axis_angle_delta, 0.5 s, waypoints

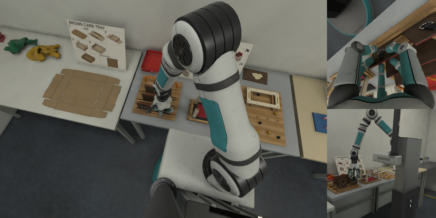R 343 292 105, 0 -1 -100, 100 4 0, 44, tips 0 -30 146, 28 -9 146, 18 24 147, -18 25 146, -28 -9 146. Base. Camera -1 204 937, 38 9 -92, 24 -97 0

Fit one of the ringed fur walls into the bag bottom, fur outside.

position: 0.0 0.0 -0.2; rotation: 0.37 -0.93 -0.02 0.6; gripper: 3.4; thumb: 0.0 0.5 0.0; index: -0.4 0.1 0.0; middle: -0.3 -0.4 0.0; ring: 0.3 -0.4 0.0; little: 0.4 0.1 0.0
